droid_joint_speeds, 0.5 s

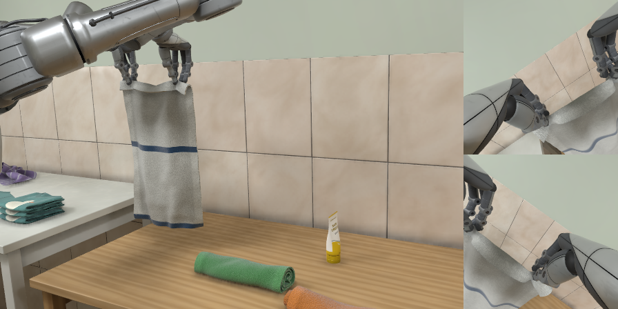R joints 101 61 -88 117 55 -65 89, 704 -109 532, 21 8 -97, 97 5 22, 0, tips 17 43 135, 26 56 136, 4 54 135, -11 51 132. L joints 94 55 -78 115 54 -72 87, 705 70 532, 21 -9 -97, -98 5 -21, 0, tips 17 -42 135, 26 -57 136, 9 -57 136, -11 -52 132. Torso joints 861. Base. Camera -472 -1025 592, 83 52 -19, 53 -85 -5

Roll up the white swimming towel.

[0.00, 0.00, 0.00, 0.00, 0.00, 0.00, 0.00, 1.00, 0.000, 0.000, 0.000, 0.000, 0.000, 0.000, 0.000, 0.000, 0.000, 0.000, 0.000, 0.000, 0.00, 0.00, 0.00, 0.00, 0.00, 0.00, 0.00, 1.00, 0.000, 0.000, 0.000, 0.000, 0.000, 0.000, 0.000, 0.000, 0.000, 0.000, 0.000, 0.000, 0.000, 0.000, 0.000, 0.000]
